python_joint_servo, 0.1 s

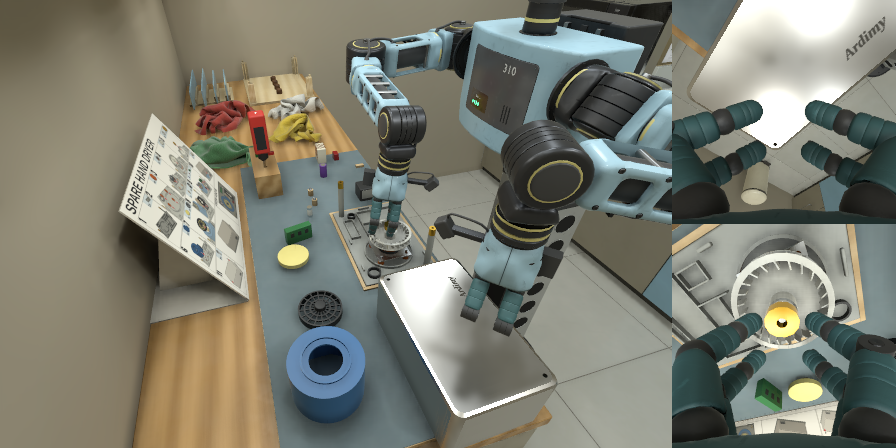R joints 90 -3 -95 85 -95 87 -158, 406 99 963, 9 -5 -99, 41 91 -1, 34, tips 18 -25 132, 19 25 131, -19 25 131, -19 -25 131. L joints 120 91 -110 115 -86 99 -114, 382 415 1043, 0 -1 -100, -74 -67 0, 28, tips 19 22 110, 19 -22 109, -19 -22 109, -19 22 109. Torso joints 723. Base. Camera 655 659 1440, -20 -76 -62, -96 28 -3
right.servo_j([1.574, -0.050, -1.660, 1.480, -1.658, 1.525, -2.756])
right.gripper.move(0.034)
right.move_thumb(0.018, -0.025, 0.132)
right.move_index(0.019, 0.025, 0.131)
right.move_middle(-0.019, 0.025, 0.131)
right.move_ring(-0.019, -0.025, 0.131)
left.servo_j([2.098, 1.586, -1.923, 2.001, -1.502, 1.729, -1.986])
left.gripper.move(0.028)
left.move_thumb(0.019, 0.022, 0.110)
left.move_index(0.019, -0.022, 0.109)
left.move_middle(-0.019, -0.022, 0.109)
left.move_ring(-0.019, 0.022, 0.109)
torso.move(0.723)
base.move(0.000, 0.000, 0.000)

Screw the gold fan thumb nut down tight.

right.servo_j([1.575, -0.049, -1.663, 1.484, -1.663, 1.509, -2.893])
right.gripper.move(0.024)
right.move_thumb(0.018, -0.019, 0.131)
right.move_index(0.019, 0.020, 0.131)
right.move_middle(-0.019, 0.017, 0.131)
right.move_ring(-0.019, -0.018, 0.131)
left.move_thumb(0.019, 0.023, 0.109)
left.move_index(0.019, -0.023, 0.109)
left.move_middle(-0.019, -0.022, 0.108)
left.move_ring(-0.019, 0.022, 0.108)
